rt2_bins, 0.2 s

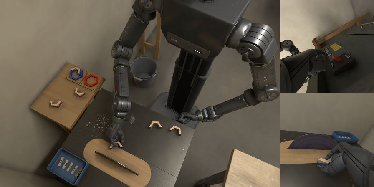R 558 -67 931, 19 47 -86, 95 -30 5, 9, tips 13 24 104, 13 55 106, 5 36 62, -8 34 55, -18 33 50. L 272 121 820, 96 -14 -26, 14 99 0, 0, tips 28 -65 79, 24 -92 102, 4 -33 53, -8 -31 49, -19 -31 46. Base. Camera 691 181 1878, -39 -30 -87, -58 81 -2

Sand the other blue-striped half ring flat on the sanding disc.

0 128 128 128 128 128 128 240 128 131 128 128 123 127 128 128 128 128 128 128 128 128 128 128 128 128 128 128 128 255 128 128 128 128 128 128 128 128 128 128 128 128 128 128 128 128 128 128
